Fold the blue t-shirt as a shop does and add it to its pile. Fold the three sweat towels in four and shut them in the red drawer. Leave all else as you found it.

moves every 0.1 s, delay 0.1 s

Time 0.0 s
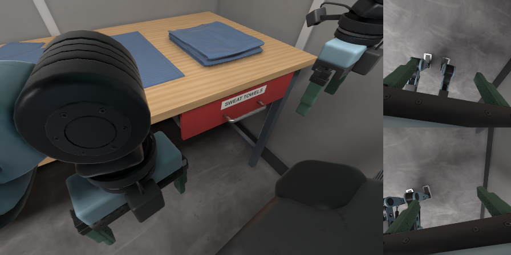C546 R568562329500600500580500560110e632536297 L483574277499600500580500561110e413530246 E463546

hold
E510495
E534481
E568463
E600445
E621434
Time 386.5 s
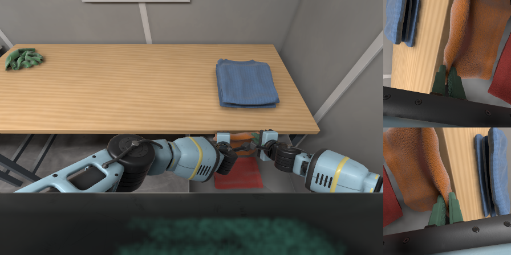C552 R568662364483557581499418557009e620593267 L534662364514557581501582443008e466588295 E500552

R500499489 L499499489499500500500
R500499483499500500500 L500498483498501500500
R499499479497500500500 L500499479498500500500
R500501476495500500500 L500501476495500500500
R499503475493500500500 L499503475493500500500
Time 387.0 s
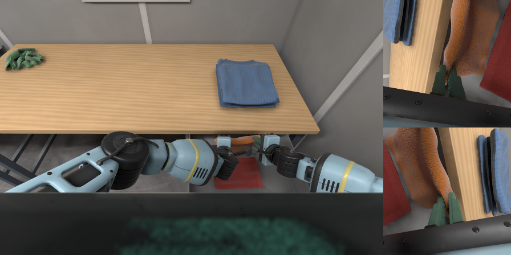C552 R568662356483560578499420560009e624591263 L534662355515560579501580440008e461588297 E500552

R499504475491500500500 L499503475492500500500
R499505475490500500500 L500505475490500500500e494497504
R500509476489500500500 L500508476489500500500
R500513478488499500500 L500513478488500500500
R500514479487499500500 L500515479487500499500
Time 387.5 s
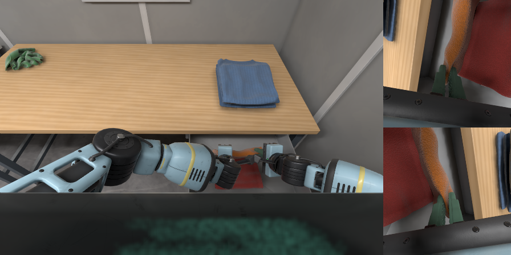C552 R568666342483574565499433575009e627586262 L533666341515574566501566425008e458588299 E500552

R499515478486500500500 L500515479487500499500
R499517480486500499500 L499517480487500500500
R499520481486500499500 L500519481486500500500
R500520483487500500500 L500519483486500500500
R500520483487500500500e495497512 L500520483487500500500
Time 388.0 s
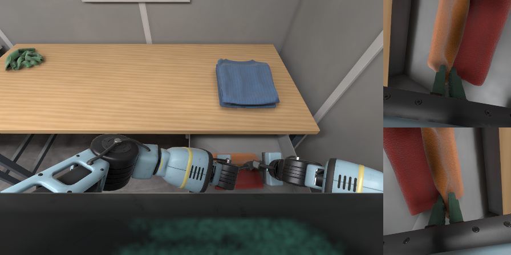C552 R568675332484586548499452587009e627585266 L533674331515587548501548412008e457592297 E500552

R500520484487500500500 L500520484487500499500
R499519486487500500500 L500519486487500499500
R499516489489500500500 L500515489490500500500
R500511493492500499500 L500511492493500500500
R500506496495499499500 L500506496495500500500
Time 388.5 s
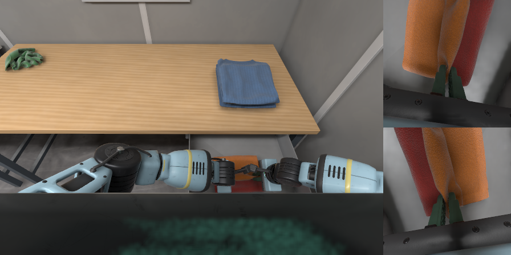C552 R568684324484594529499471596009e623585271 L533684324515595529501529404008e459595293 E500552

R500502498497500500500 L500502499
hold
R500500499499500500500
R500500500
hold
hold
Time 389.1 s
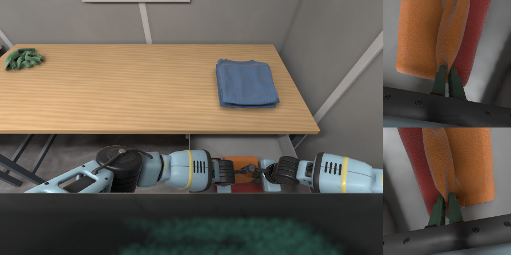C552 R568685324484595526498474596009e623585272 L533685323515595526501526403008e459596293 E500552

R500498496498500500500 L500498497498500500500
R500496493496500500500 L499496494497500500500e498495504
R500497492496500500500 L499496493497500500500
R499500493496500500500 L500499493496500500500
R500503493496500500500 L500503493496500500500
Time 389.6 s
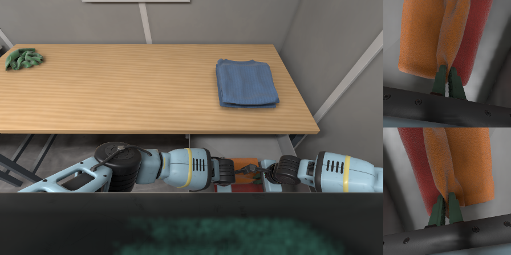C552 R567684321484596521499478598008e624584272 L533684321515596522501522402008e458594294 E500552

R500503495497500500500 L500504495497500500500
R500503497498500500500 L500503497
hold
L500500499499500500500
hold
hold
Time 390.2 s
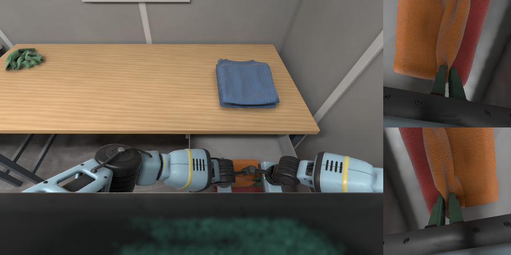C552 R567685320484597519499481598009e623584272 L533685319515597519501519402008e458595294 E500552

hold
R500499498499500500510 L500500499500500500504
R500499497499500500514 L500499497500500500515
R500499497 L500499497499500500500
R500498497499500500511 L500498497499500500511
R500498497 L500498497499500500500
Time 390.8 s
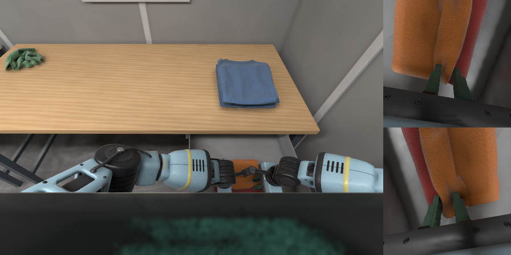C552 R567685318484597518499482598034e624583271 L533684318515597518501518402034e458595294 E500552

R500498497499500500500 L500498497499500500500
R500495495498500500500 L500495495498500500500
R500492494498500500504 L500492493498500500504
R500490493498500500500 L500490493498500500500
R500489493498500500500 L499489494498500500500
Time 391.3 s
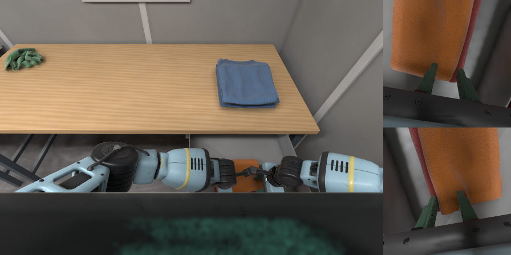C552 R567682315484598515499485599038e626581270 L533681315515598516501516401038e456594295 E500552

R500483497 L500483497
R499476501501499500500 L500477501501500500500
R500473503503500500500 L500473503502500500500
R500473504503500500503 L499473504503500500503
R501472508504500500500 L495472508504500500500e491483513
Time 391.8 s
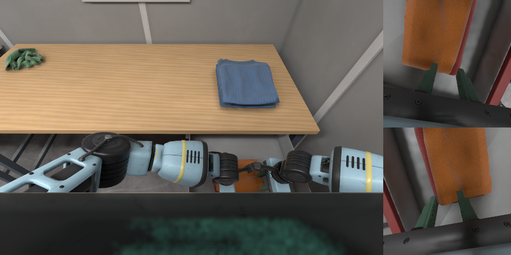C552 R567669316484597517499482598041e630576268 L533669315516597518501518402038e452589300 E500552

R500470514506500500500 L491470513506500500500
R500470516507500500500 L488470516507500501500
R500470516508500500500 L488470516508500500500
R501469516508500500500 L488470517508500500500
R501471515507500500500 L489472515507500500500
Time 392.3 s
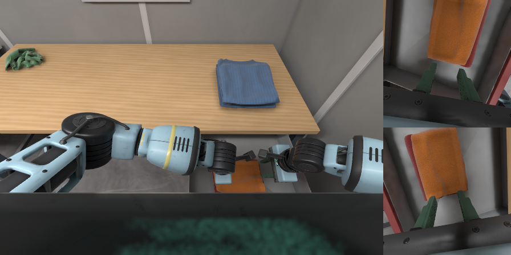C552 R568653324484594530499470595041e634570266 L527652323516594531501531405041e444579306 E500552

R500482510505500500500 L494483509504500500500
hold
L500500500
hold
R499499500 L499499500
R495496501 L492496501500500501500
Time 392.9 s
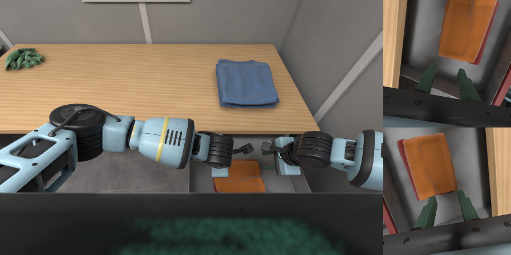C552 R568648326484593534499466594041e634568266 L525647326516593534501534406041e442577307 E500552

R489492502e497497508 L482492503
R482487503500500501500 L471487505500500502500
R476484504 L463484505500499502500e468483505
R474482505 L459482505500499502500
R474482504 L458482506500500503500
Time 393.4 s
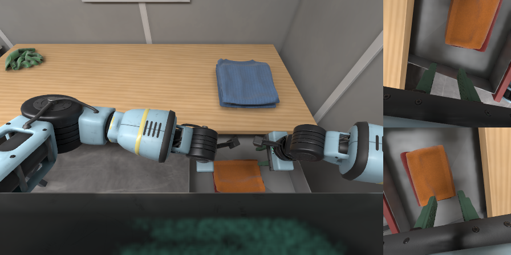C552 R558641328484593534499465594041e631568272 L509640328513593535501535406041e428570309 E500552

R475481504500501501500 L459482506499500503500
R476482505 L460483506500499503500
R477484506500500501500 L459487510502498502500
R479486507500499502500 L458493513504498502497
R481488508501499503500 L457497515505497502500e467490490
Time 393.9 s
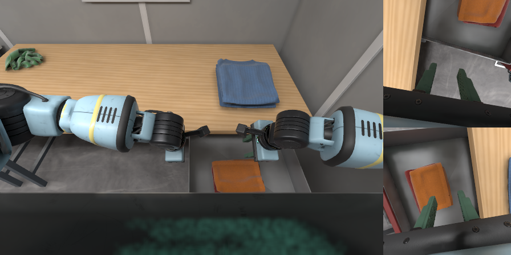C552 R544631332481592534500465594041e624568281 L484632333507592538502538408038e408563307 E500552

R482488510502499503500 L457497517506496502500
R482488510 L458497517506496502500
R482488509501499502500 L458498517506496502500
R482489509502499503500 L457498518506496502500
R482488509502499503500 L457498518506496502500
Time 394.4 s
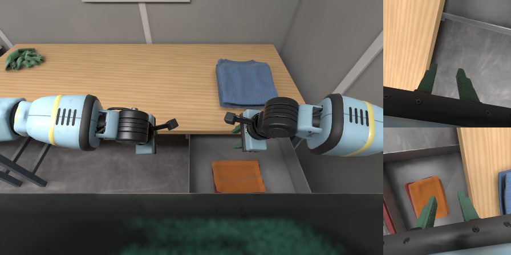C552 R535625336477590536500463593041e619568287 L463631342502588548507547412038e391559299 E500552

R482488509501499503500 L458498517506496502500e476492483
R482488509501499503500 L457498516506497502500
R482489509502499503500 L457497517506496502500
R482489509e488496511 L457499516505496502497
R481488509501500502500e488495512 L458498517506496502500
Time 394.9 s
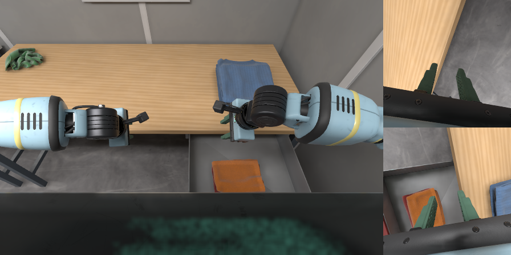C552 R525619342472588538501460592041e612568293 L440630352495582557511557418034e378557289 E500552

R482488509501499503500 L458497517506496502500
R482489509501499503500 L457498517506496502500
R482487509502499503500 L459496517506497502500
R486491507 L466498513505497501500
R490494504501500501500 L476499509504498501500
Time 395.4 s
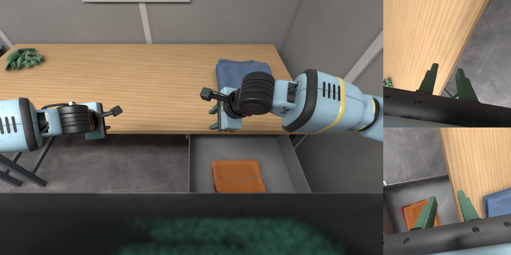C552 R515612346467586540501458591041e606566298 L417628361488575565514566426035e370556280 E500552

R495496503501500501500 L488499505e497497497
R499499501
hold
R500500500
hold
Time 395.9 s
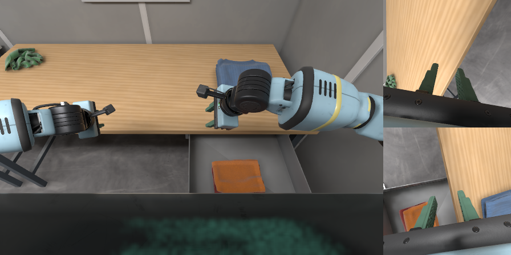C552 R514612347467585540502458591041e605566298 L415628361488574566514567427035e369555279 E500552

hold
B500501500
B500504500
B501510500
B502516499
B502521499
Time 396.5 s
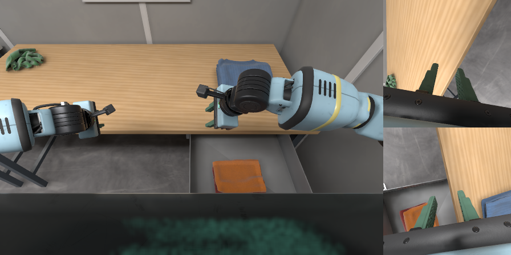C552 R514612347467585540502458591041e605566298 L415628361487574566514567427035e369555279 E500552

B502525499
B503528499
B503531499
B503534499
B503536499
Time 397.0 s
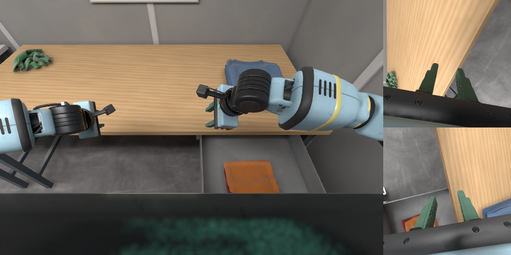C552 R514612347467585540502458591041e603566298 L415628361488574566514567427035e367555279 E500552

B504537499
B504536499
B503535499
B503534499
B503532499
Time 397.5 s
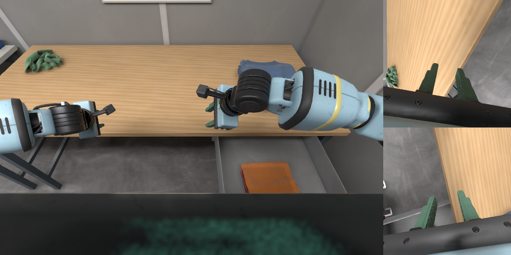C552 R514612347467585540502458591041e603566298 L415628361488574566514567427035e368555279 E500552

B503529499
B503525499
B502521499
B501516499
B501511500
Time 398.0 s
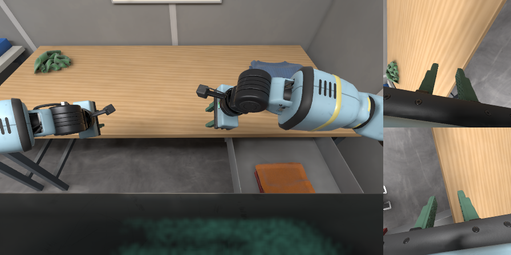C552 R514612347467585540502458591041e605566298 L415628361488574566514567427035e369555279 E500552

B501506500
L501500500
B502502500
B504505500
B505508500
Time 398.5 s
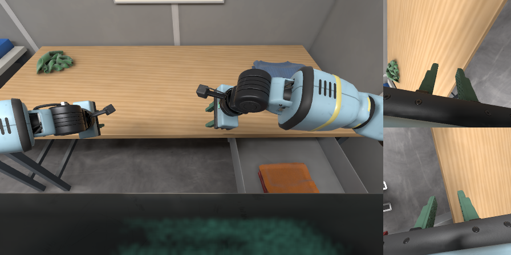C552 R514612347467585541502458591041e604566298 L415628361487574566514567427035e369555279 E500552

B507511500
B510514500
B512516500
B513519500
B514521500
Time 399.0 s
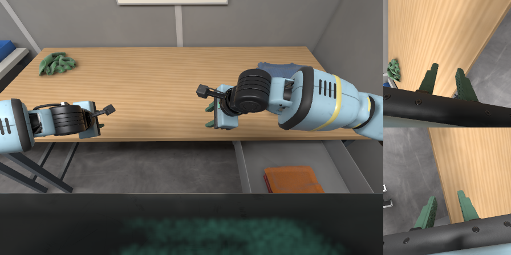C552 R514612347467585540502458591041e604566299 L415628361488574566514567427035e368555280 E500552

B516523500
B518525500
B520528500
B521530500
B522531500
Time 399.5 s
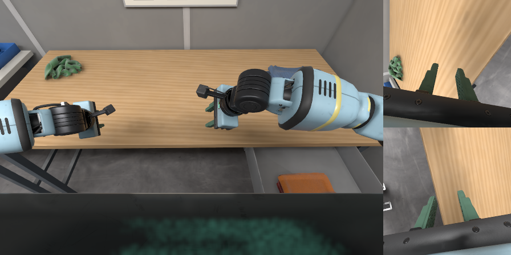C552 R514612347467585540502458591041e605566298 L415628361488574566514567427035e369555279 E500552

B523532500
B524534500
B525536500
B526537500
B527538500
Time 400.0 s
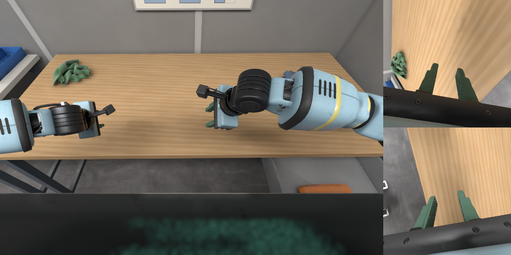C552 R514612347467585540502458591041e603566300 L415628361488574566514567427035e367555280 E500552

B528538500
B528539500
B528540500
B528540500
B528540500
